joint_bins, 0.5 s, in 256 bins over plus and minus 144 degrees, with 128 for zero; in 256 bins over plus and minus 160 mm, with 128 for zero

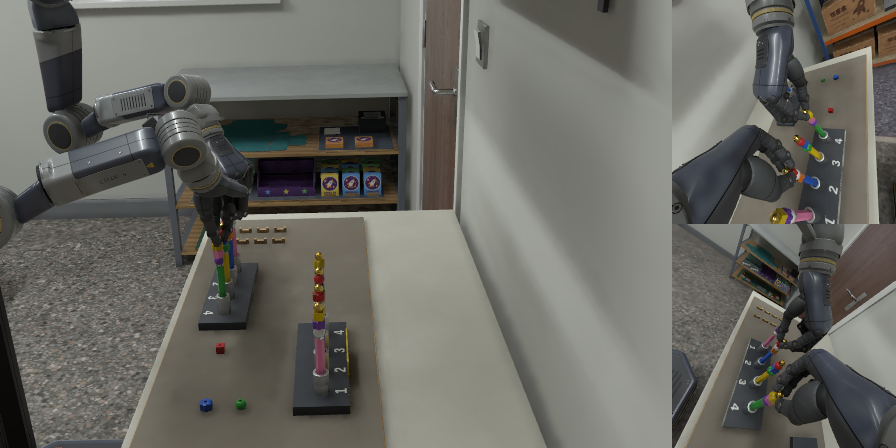R joints 45 15 -57 96 44 -83 -56, 413 -81 937, 0 0 -100, 30 95 0, 5, tips 11 36 124, 24 55 126, 6 57 126, -10 41 63, -21 39 57. L joints 29 4 -50 102 19 -71 -25, 413 28 936, 0 0 -100, -69 73 0, 4, tips 17 -37 124, 24 -54 125, 6 -58 126, -9 -40 61, -21 -40 55. Torso joints 729. Base. Camera 631 -1270 1462, -1 92 -39, 100 0 -3

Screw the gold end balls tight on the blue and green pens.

132 107 124 139 88 141 167 0 129 128 128 128 128 128 128 129 128 127 128 125 127 129 125 123 148 127 111 159 114 90 0 127 129 128 128 128 128 128 128 128 127 127 125 127 128 126 128 128 128 128
